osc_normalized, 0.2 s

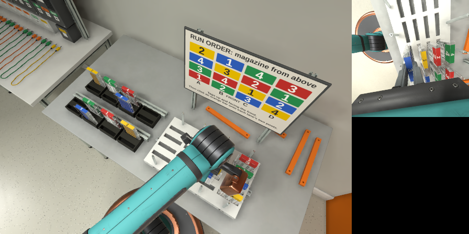R 339 -65 201, 0 1 -100, 100 7 0, 13. Base. Camera 154 -116 905, 37 31 -88, 59 -81 -3

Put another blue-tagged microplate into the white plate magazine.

[0.002, -0.034, -0.107, 0.000, 0.000, 0.000, 0.99, 0.000, 0.000, 0.000]
